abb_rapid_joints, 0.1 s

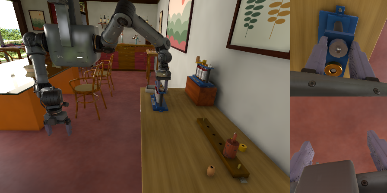R joints 21 -10 -40 84 21 -108 20, 461 42 784, 0 0 -100, 0 -100 0, 94. L joints 124 20 103 115 55 19 -48, 203 623 954, 0 -1 -100, -1 -100 1, 38. Torso joints 375. Base. Camera 1138 466 1303, -92 4 -40, 3 100 4
T_ROB_R: MoveAbsJ [21.0,-9.8,-39.7,84.3,20.7,-107.7,20.5], vmax, fine, tool0;
T_ROB_R: g_MoveTo 94.0;
T_ROB_L: MoveAbsJ [123.7,20.0,102.5,115.1,54.8,18.7,-48.1], vmax, fine, tool0;
T_ROB_L: g_MoveTo 37.7;
Set_torso [374.8];
Set_base [0.0,0.0,0.0];

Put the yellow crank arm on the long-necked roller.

T_ROB_L: MoveAbsJ [125.8,19.2,100.0,113.9,55.9,21.9,-46.0], vmax, fine, tool0;
T_ROB_L: g_MoveTo 47.6;
Set_base [0.0,0.2,0.0];
